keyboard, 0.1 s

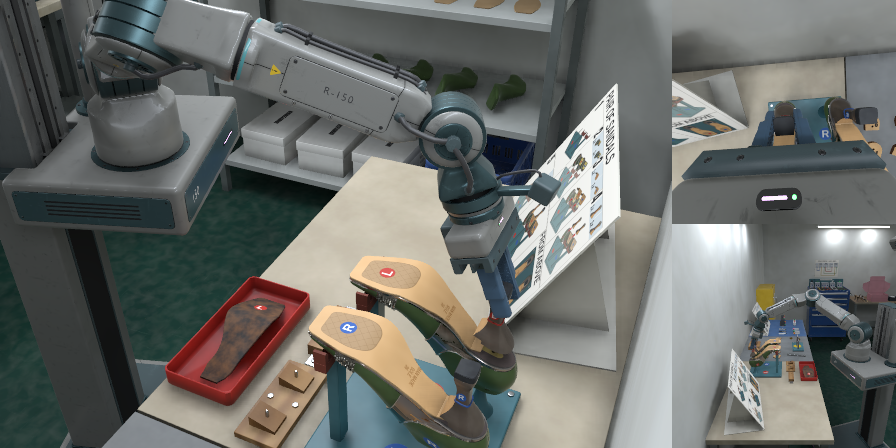R 184 578 679, 32 93 -16, -45 0 -89, 26. Camera 793, -2 56 83, 100 3 0

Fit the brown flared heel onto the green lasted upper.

> f3 x26
